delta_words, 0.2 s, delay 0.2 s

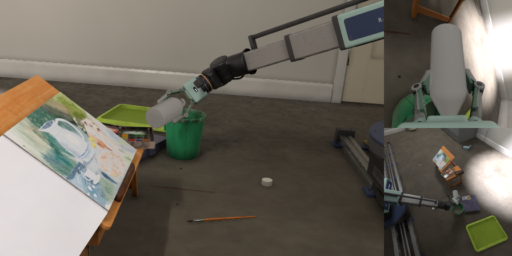R -49 428 1536, -75 58 -30, -66 -71 26, 67. Base. Camera 614, 2 30 95, 100 -7 0

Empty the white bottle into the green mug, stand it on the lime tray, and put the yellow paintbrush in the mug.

R right 1 up 7 away 1 tipnear 5 tipleft 2 close 11 B500500500
